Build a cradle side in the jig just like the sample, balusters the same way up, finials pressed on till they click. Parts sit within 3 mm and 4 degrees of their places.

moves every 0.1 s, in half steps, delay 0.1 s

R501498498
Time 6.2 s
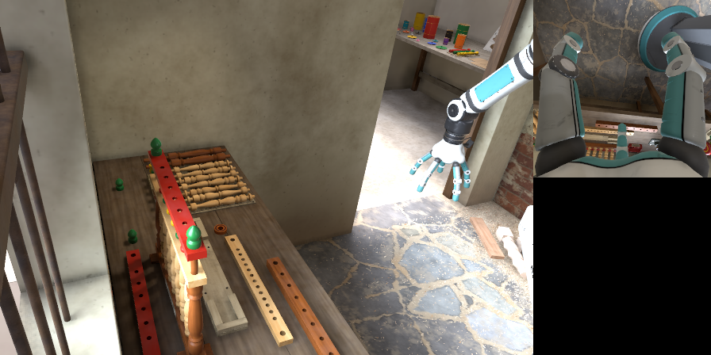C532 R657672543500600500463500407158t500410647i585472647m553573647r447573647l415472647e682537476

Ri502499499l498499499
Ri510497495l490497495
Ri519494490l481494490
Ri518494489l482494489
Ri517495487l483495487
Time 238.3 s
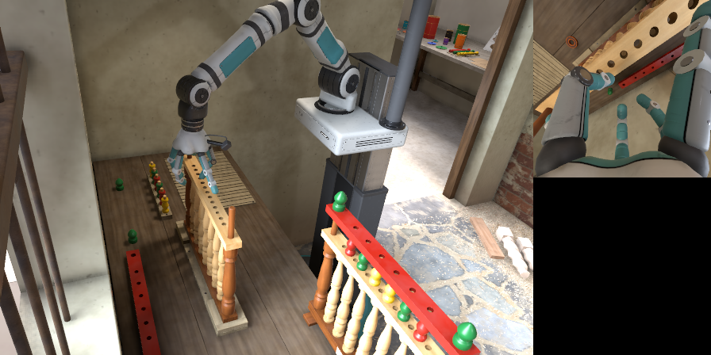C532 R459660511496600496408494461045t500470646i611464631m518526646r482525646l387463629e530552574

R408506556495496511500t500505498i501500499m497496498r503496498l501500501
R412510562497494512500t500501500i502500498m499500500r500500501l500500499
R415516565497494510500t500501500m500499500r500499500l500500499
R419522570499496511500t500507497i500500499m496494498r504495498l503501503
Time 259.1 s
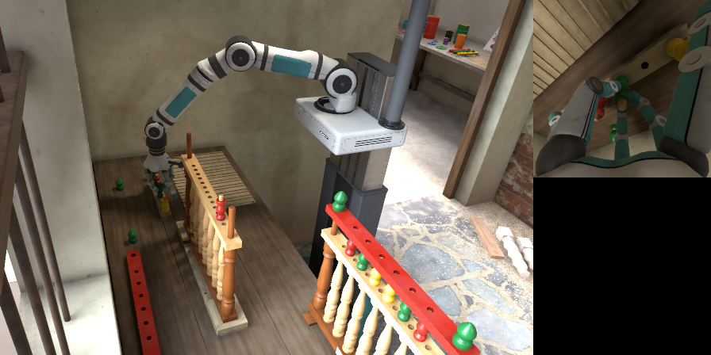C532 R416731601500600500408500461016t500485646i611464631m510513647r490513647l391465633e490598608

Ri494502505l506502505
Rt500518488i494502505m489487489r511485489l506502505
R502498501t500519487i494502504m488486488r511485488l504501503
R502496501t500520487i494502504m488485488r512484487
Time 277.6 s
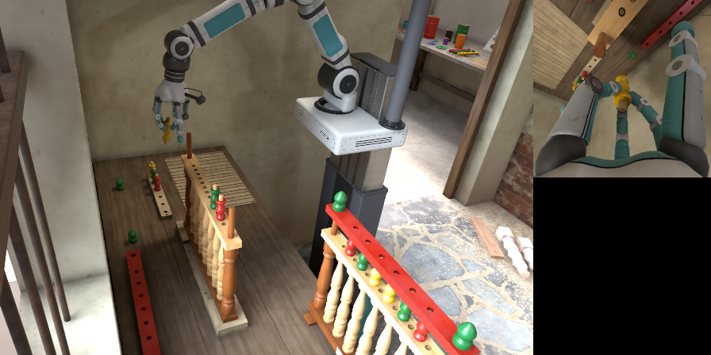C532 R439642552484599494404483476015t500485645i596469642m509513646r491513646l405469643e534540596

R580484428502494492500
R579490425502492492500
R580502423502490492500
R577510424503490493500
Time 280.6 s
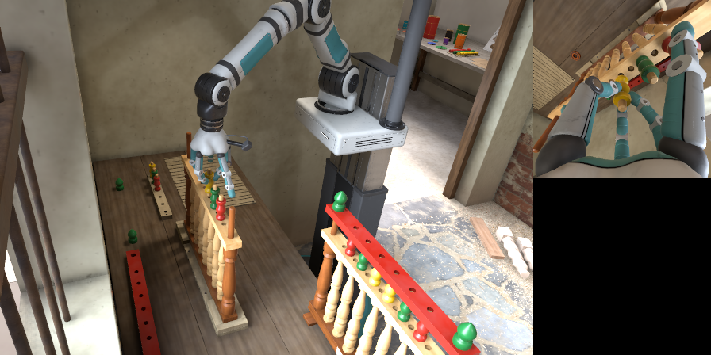C532 R476654500497600499408497462015t500485646i596469642m509513646r491513646l405469643e538549571

R502506505
R503510504
R503510504
R503510504
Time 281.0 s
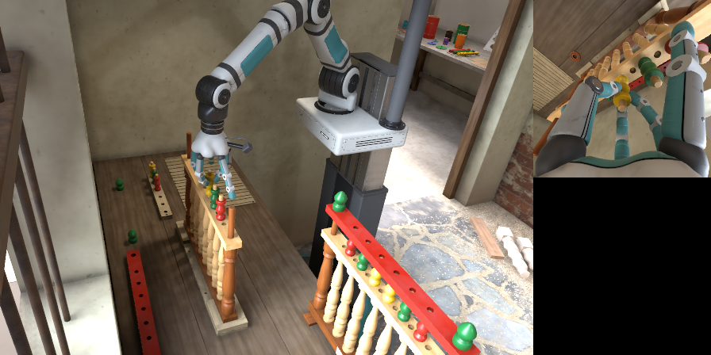C532 R476656500497600499408497462015t500485646i596469642m509513646r491513646l405469643e538549571

R501510503t500518489m488486489
R501508503
R501506503
hold
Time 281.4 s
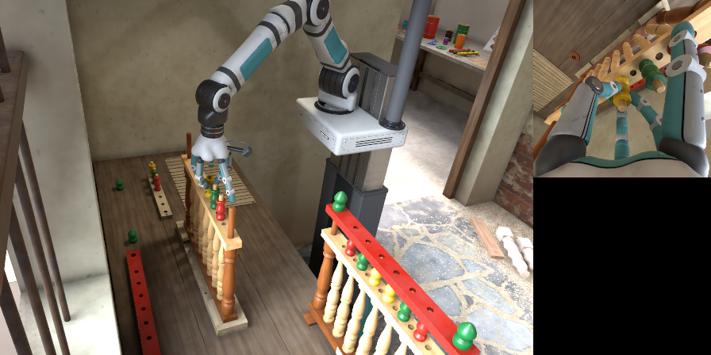C532 R476659500497600499408497462015t500485646i596469642m509513646r491513646l405469643e538550570

R502500505
hold
hold
R501500503
hold
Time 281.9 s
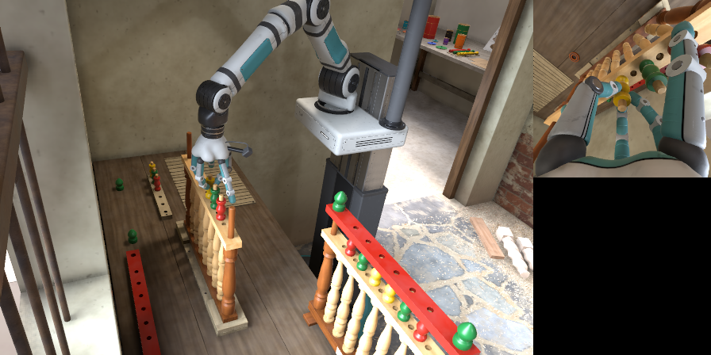C532 R476659501497600499408497462015t500485646i596469642m509513646r491513646l405469643e538550570

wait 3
Rt500509495m494493495r506492495l497499498
Rt500500501m500499500r500499500l499500500
Rt500499500m500501500r500501500
Rm500501500
Rt500500499r500500499
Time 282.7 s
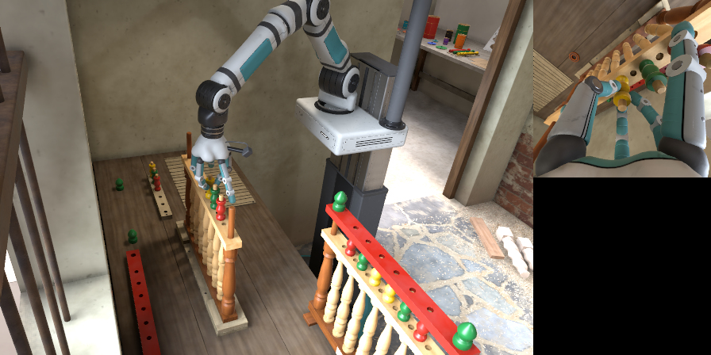C532 R476659500497600499408497462019t500483647i596469642m510514647r490514647l405469643e537550570

Rt500499499i501500499m501501499r499501499
Rt500495500i504499497m503504500r496504500l496499497
Rt500490500i510497493m506508500r494508500l490497493
Ri511496492l487496490
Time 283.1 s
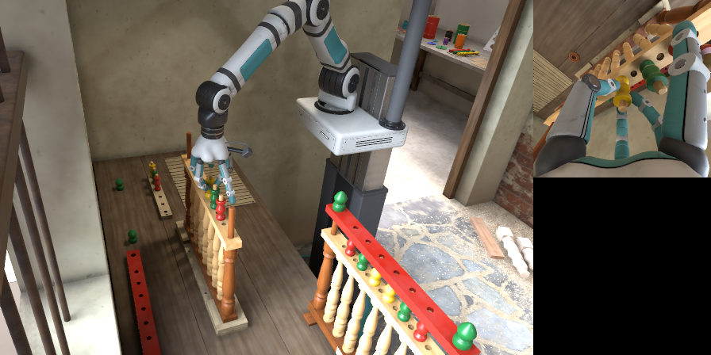C532 R476659501497600499408497462025t500479646i598468641m512517646r488516646l403469642e537550570

Rt500495500i510497492m503504500l488496490
Ri507498494l492497493
Ri505498495l494498495
hold
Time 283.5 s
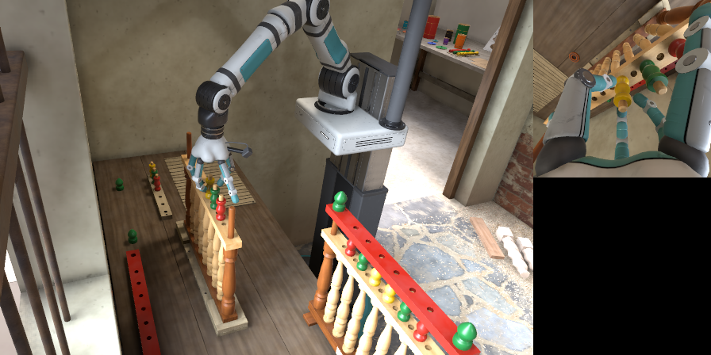C532 R476659501497600499408497462039t500473646i610464632m516522646r484522646l390464631e537550570

Ri502499498r501500500
hold
hold
R501488503
R501476503
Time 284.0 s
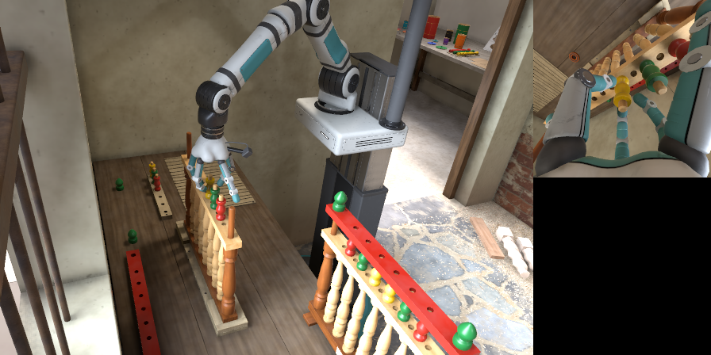C532 R476659501497600499408497462038t500473646i613463629m516522646r484522646l387463629e537550570

R502458505
R500444509
R496438527501500498500
R491442551501502498500
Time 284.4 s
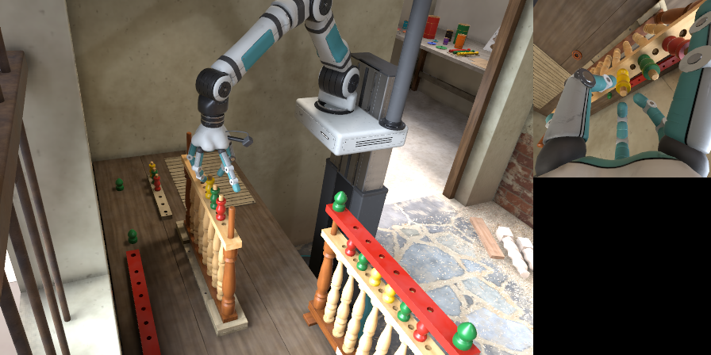C532 R476650501497600499408497462038t500473646i613463629m516522646r484522646l387463629e539547573

R482450578500506500500
R475458597500508500500
R472464604500508500500
R469470605499506502500
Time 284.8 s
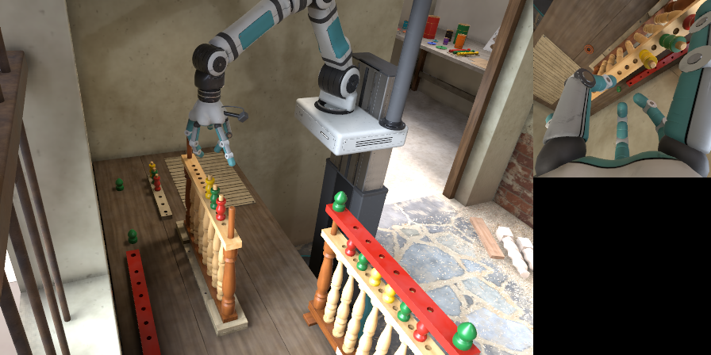C532 R472640519498600499406497465038t500473646i613463629m516522646r484522646l387463629e542541583

R465478605499506502500
R462486606
R460494605502504501500
R458502604
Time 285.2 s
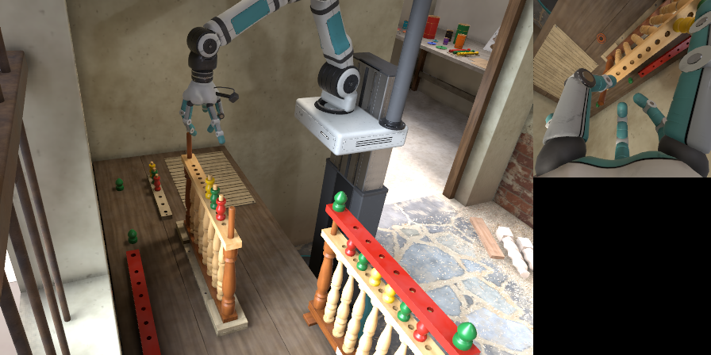C532 R464636541497600498405496469038t500473646i613463629m516522646r484522646l387463629e545536593

R456510603503500499500
R456518603504498497500
R456528601502496496500
R457538597502496496500
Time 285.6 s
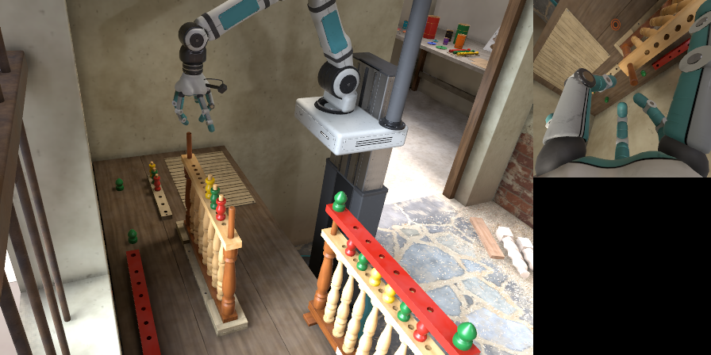C532 R454639563498600500405498469038t500473646i613463629m516522646r484522646l387463629e542535600

R456544594502496496500
R458550591503494495500
R458558586503492495500
R458564582503492495500
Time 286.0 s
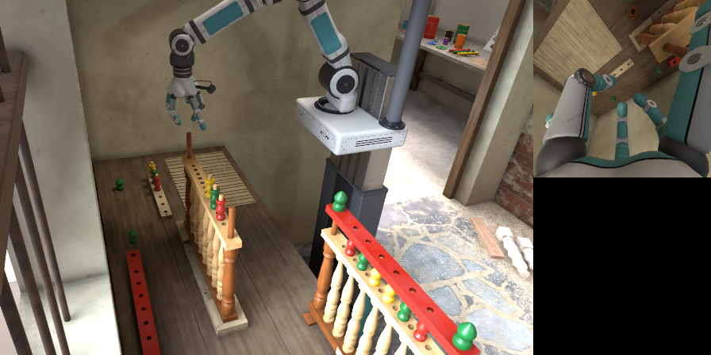C532 R445650583503600500407503465038t500473646i613463629m516522646r484522646l387463629e533539604

R458568577501492494500
R458570573500494496500
R457574570499494497500
R456576568499494497500
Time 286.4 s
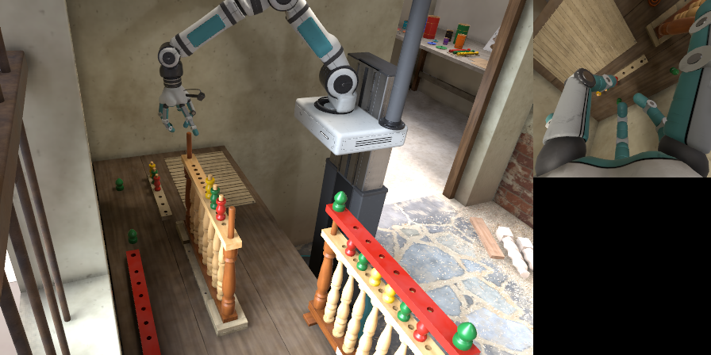C532 R436665599507600501409507460038t500473646i613463629m516522646r484522646l387463629e520548608

R457578566499496497500
R456578563498496499500
R454578562
R451578560
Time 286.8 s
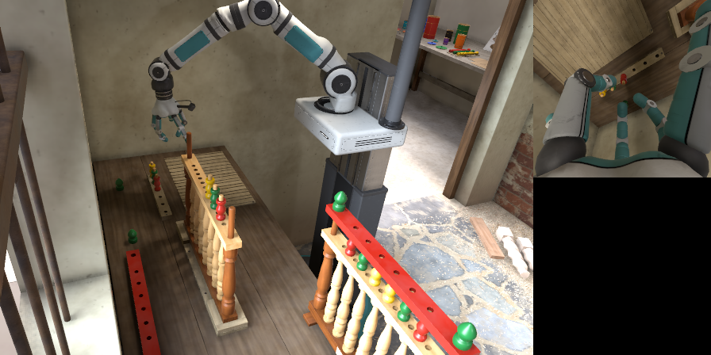C532 R426682613509600499411508456038t500473646i613463629m516522646r484522646l387463629e506561614

R451578559
R450576558500502504500
R447574559500504509500
R445572558500504509500
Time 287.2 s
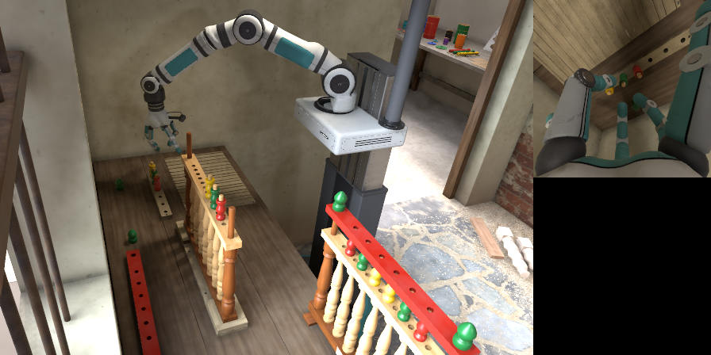C532 R415700626508600499410507457038t500473646i613463629m516522646r484522646l387463629e496579620

R450562553502506510500
R457552543502506510500
R470534530500504509500
R482520518501502507500
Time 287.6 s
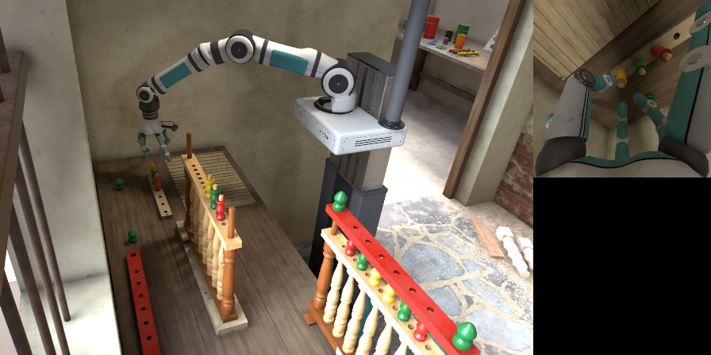C532 R404713637502600499408502460038t500473646i613463629m516522646r484522646l387463629e490597626

R491506509
hold
hold
hold
hold
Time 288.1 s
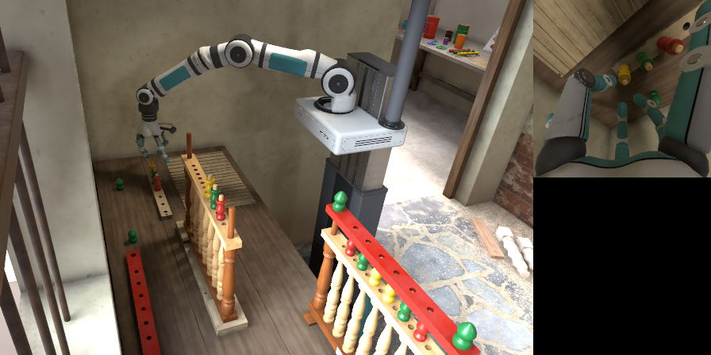C532 R402715638500600500408500461038t500473646i613463629m516522646r484522646l387463629e490601627

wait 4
R502496496
R503496495
hold
R503498499
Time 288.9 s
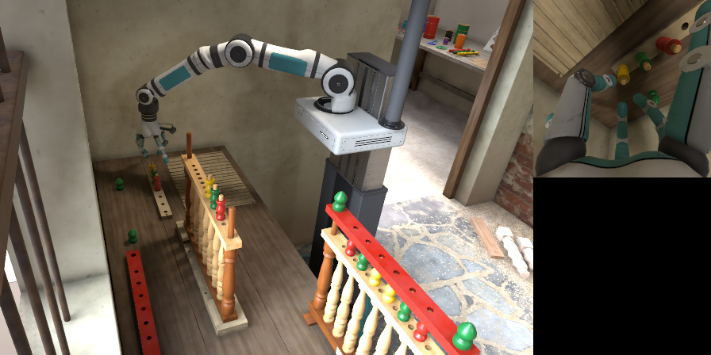C532 R402715638500600500408500461038t500473646i613463629m516522646r484522646l387463629e490601627

hold
R502500501
R501510498
R500522496
R500536496500502500500
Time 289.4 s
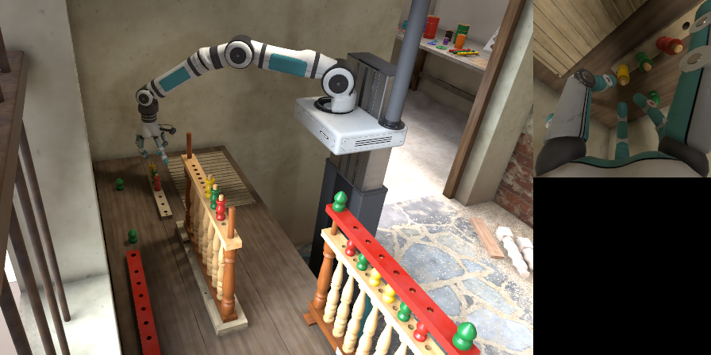C532 R402716638500600500408500461038t500473646i613463629m516522646r484522646l387463629e489602626

R501542498
R503542499
R503538499
R503534499
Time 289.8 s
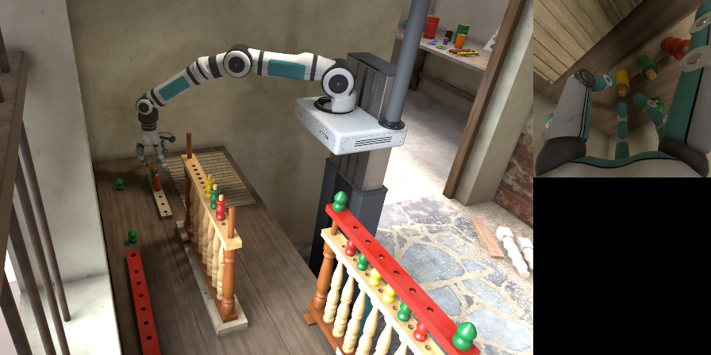C532 R401725637500600500408500462038t500473646i613463629m516522646r484522646l387463629e489610626

R503528499
R502516501
R503508499
R503502499
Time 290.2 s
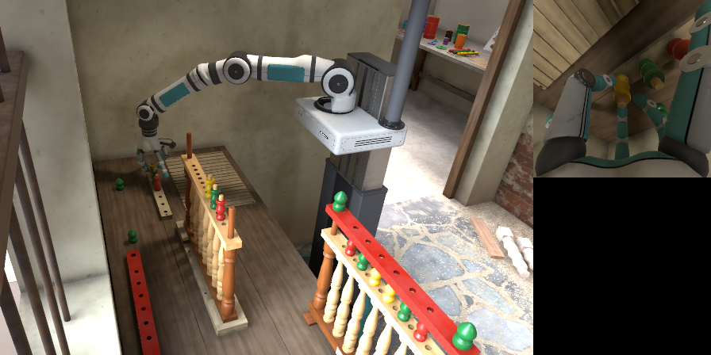C532 R401731637500600500408500462038t500473646i613463629m516522646r484522646l387463629e488616626

R503500499
Rm499499500r500499500
Rt500504500m497496500r502496500
Rt500507500m495493500r504494500
Rt500510500m494492500r506492500
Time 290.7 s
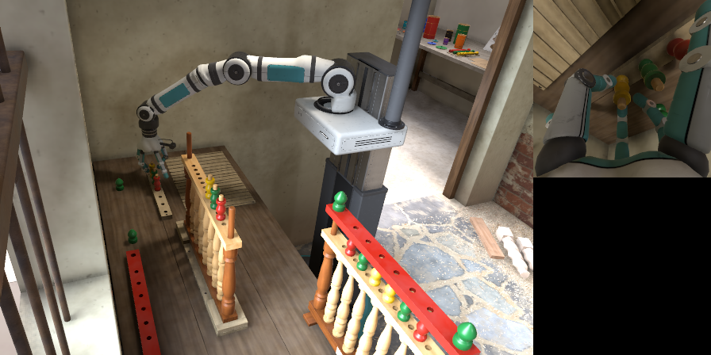C532 R401731637500600500408500462036t500473646i613463629m515521646r485521646l387463629e488616626

Rt500506500m499498500r503496500
Rt500508496i498501502m495493496r505494496l501500501
Rt500519489i494502505m489484490r511485490l504501503
Rt500528480i494502505m483477482r516478483l506502505
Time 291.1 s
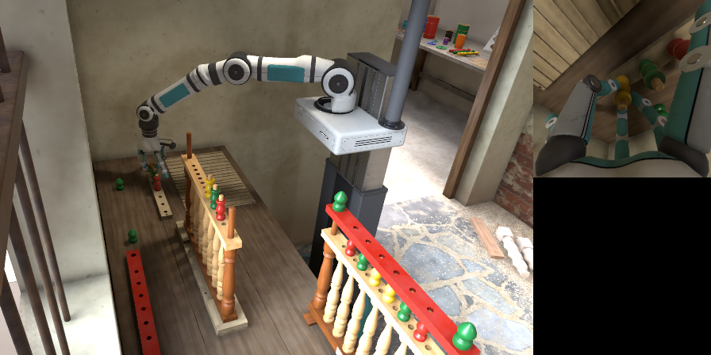C532 R401731637500600500408500462019t500483645i612463629m511515646r489515646l387463629e488616626

Rt500528479i494502505m483477481r516478482l506502505
Ri494502505l506502505
Rt500526480i494502505l506502505
Ri494502504l506502504
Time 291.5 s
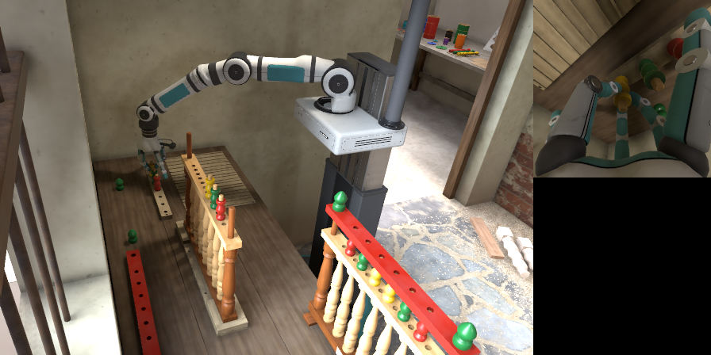C532 R401731637500600500408500462014t500486644i605466636m509513645r491513645l394466635e488616626

Ri494502504l506502504
R503496499i494502504l506502504
R503490499i493502504l507502504
R503478499
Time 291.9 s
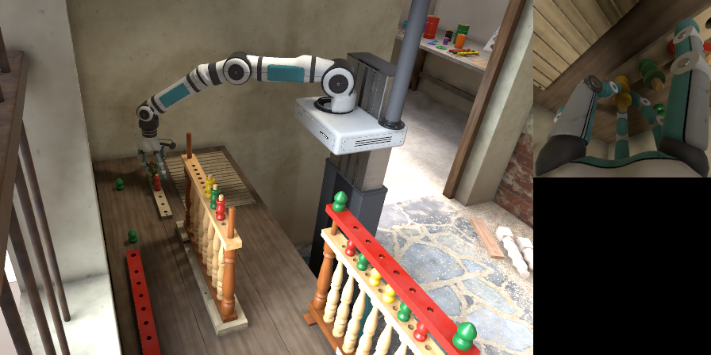C532 R401731637500600500408500462014t500486644i598468641m509513645r491513645l402468641e488616626

R503460499
R504442500i497501502l503501502
R506424496
R513416491501500498500
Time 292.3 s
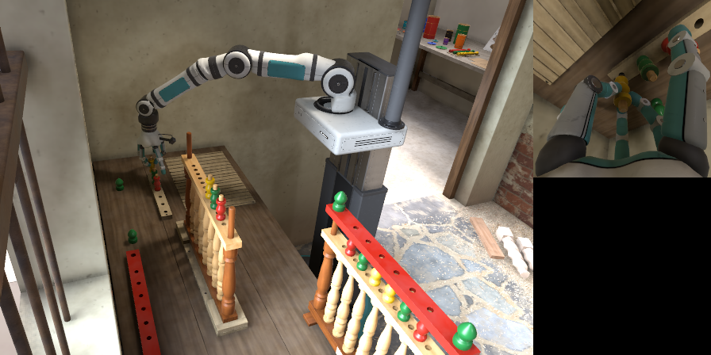C532 R401724637500600500408500462014t500486644i592470644m509513645r491513645l407470644e489609626

R530418479501498494500
R548426465498498490500i501500499m483478481l499500499
R560430454498500490500
R568432446501500489500
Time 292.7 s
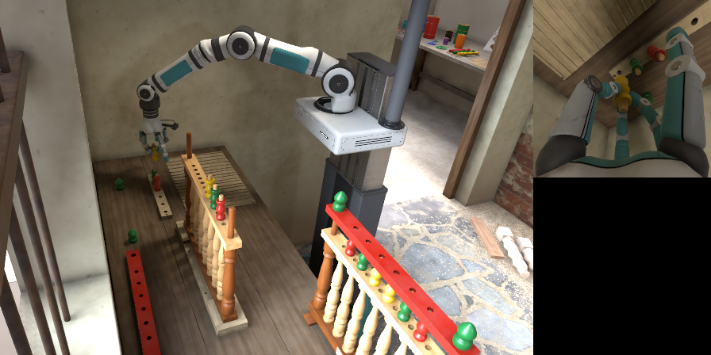C532 R407707633503600500408503461014t500486644i591470645m509513645r491513645l409470645e492591624

R572430444501500489500i498501501r516479482l502501501
R570430443500500491500
R568430442499498493500
R566430441
